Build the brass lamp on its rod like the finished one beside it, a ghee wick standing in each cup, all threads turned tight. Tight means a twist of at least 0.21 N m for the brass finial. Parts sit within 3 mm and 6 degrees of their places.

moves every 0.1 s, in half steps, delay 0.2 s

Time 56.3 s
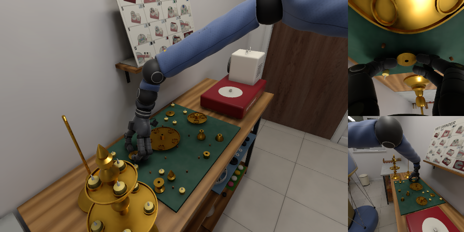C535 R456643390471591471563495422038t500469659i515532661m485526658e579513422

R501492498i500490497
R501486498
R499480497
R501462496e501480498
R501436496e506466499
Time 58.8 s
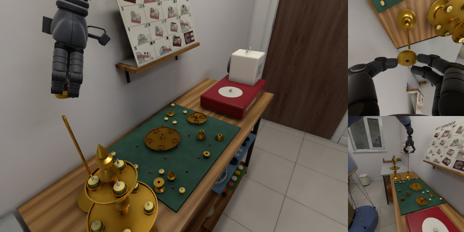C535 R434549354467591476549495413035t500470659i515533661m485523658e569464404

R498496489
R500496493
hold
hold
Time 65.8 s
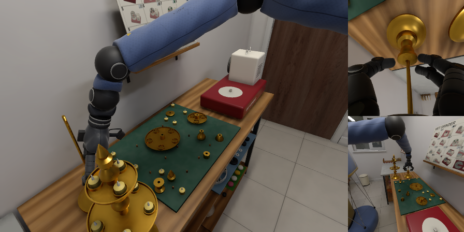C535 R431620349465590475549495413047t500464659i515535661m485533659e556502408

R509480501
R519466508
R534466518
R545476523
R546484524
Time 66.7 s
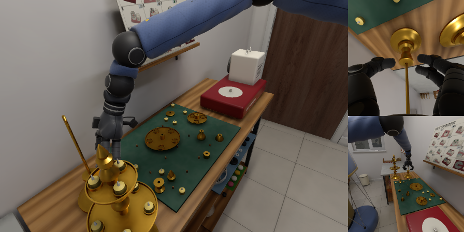C535 R443613356464590475549495413048t500464658i515535660m485534660e569498415

R501496496
hold
hold
hold
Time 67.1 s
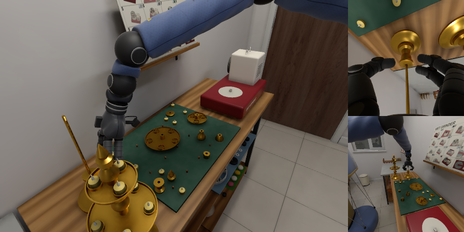C535 R443613356465590475549495413048t500464658i515535660m485534660e569498415

Rt500498503i500502503m500503503
Rt500487512i500514512m500515512
Rt500471519i500534519m500535519
Rt500455515i500542515m500542515
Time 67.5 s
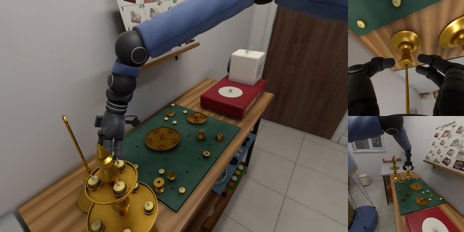C535 R443613356465590475549495413051t500463660i515536662m485536662e569498415

Rt500459506i500535506m500535506
hold
Rt500488498i500512499m500512499
Ri500507499
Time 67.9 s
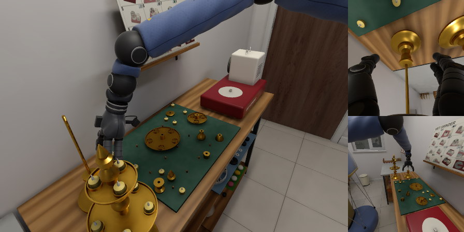C535 R443613356465590475549495413149t500412678i515584679m485584679e569498415

hold
R507498500499500502500t500509500i500491500m500490500
R521500505497500501500t500512500i500488500m500488500
R533504508496500502500t500511499i500489499m500490499
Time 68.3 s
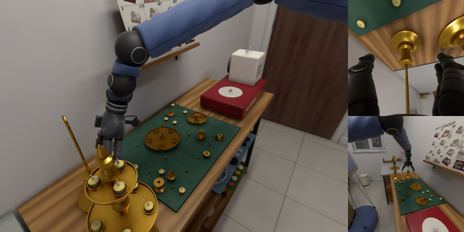C535 R443613356465590475549495413152t500408677i515590678m485590678e569498415

R535504509496500502500t500509499i500490499m500491499
R535504509497500501500t500507500i500489500m500489500
R533502508496500499500t500506500i500488500m500489500
R534504506494498501500t500506500i500488500m500488500
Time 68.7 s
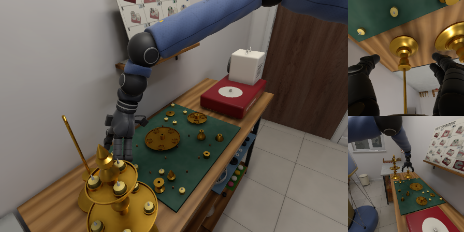C535 R451614359464589473549493413126t500424677i515572678m485573678e578500420

R534504506t500507500i500489500m500489500
R535504505496500502500t500508500i500488500m500488500
R535504502494500501500t500508500i500488500m500488500e538506516
R536504500t500509500i500488500m500488500e534506514
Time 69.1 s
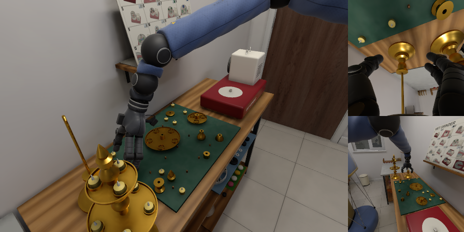C535 R457615360463588470549491414107t500431677i515560678m485561678e584502423

R536504498497500501500t500509500i500488500m500488500e534512514
R535506495494500501500t500509500i500488500m500488500e533518512
R534504492494500501500t500509500i500488500m500488500
R535504488496498502500t500510500i500489500m500488500
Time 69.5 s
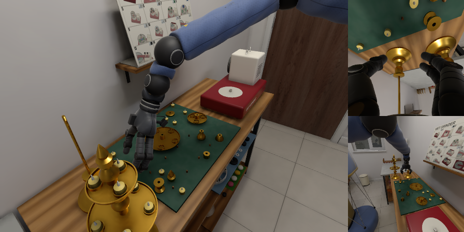C535 R465617361462587467549489414082t500442677i515545678m485546678e592503426

R533504486496498502500t500511500i500495500m500495500
R531502483494500501500t500512500i500496500m500495500
R530502481t500512500
R531504480497500501500t500501500
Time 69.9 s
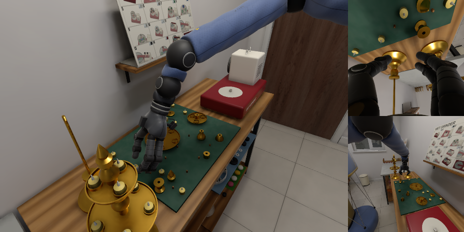C535 R473618358461585464550486414059t500454677i515535678m485535678e599506428

R529504479494498501500t500503499i500495499m500495499e523508506
R531504480t500501500i500499500m500499500
R531504480497500501500t500507499i500497499m500497499
R529508479496500502500t500503500i500502500m500502500
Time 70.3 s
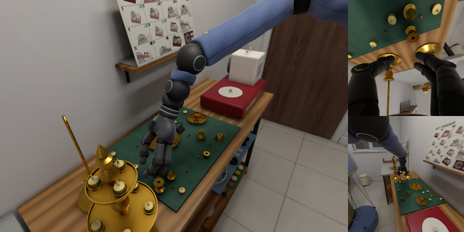C535 R480619354461583461550484415047t500461676i515531678m485531678e606508430

R525510481496500502500i500499500m500499500
R519516486497500501500t500501500i500502500m500502500
R510520492
R503518495
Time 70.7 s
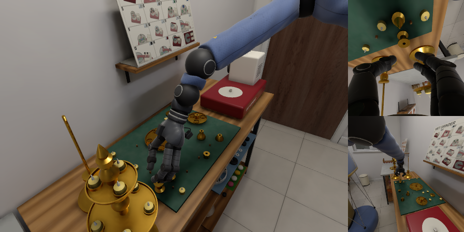C535 R485622350460582459550482415044t500464676i515531678m485531678e610512431

R499510497
R499504497
hold
hold
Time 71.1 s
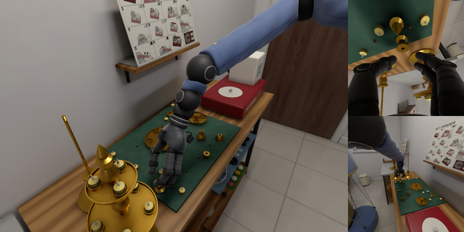C535 R486625350460582459550482415045t500465676i515532678m485532678e610513431

hold
R500510500
R499522504
R501528503e496512499
R502526501
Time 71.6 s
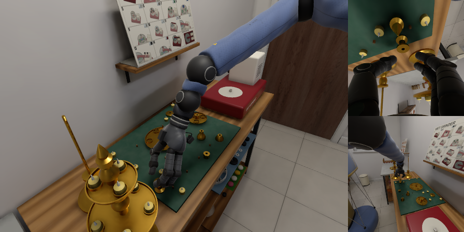C535 R486627350460582459550482415045t500465676i515532678m485532678e609515431

R501520498
R501514498500500500500
R501506498
hold
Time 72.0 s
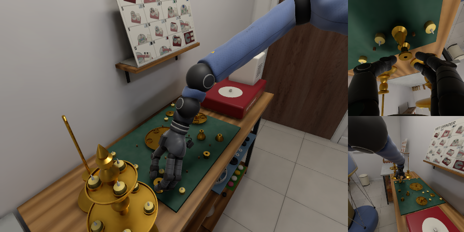C535 R486633351460582458550482416045t500465676i515532678m485532678e608517431

hold
Rt500503500i500497500m500497500
Rt500511500i500489500m500489500
R499498497t500511500
Rt500511500i500490500m500490500
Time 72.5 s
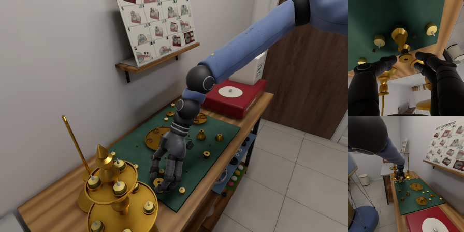C535 R486634351460582458550482416042t500467676i515531678m485531678e608517431

Rt500501499i500500499m500501499
Rt500505497i500495498m500499499
Rt500511495i500491496m500496497
hold
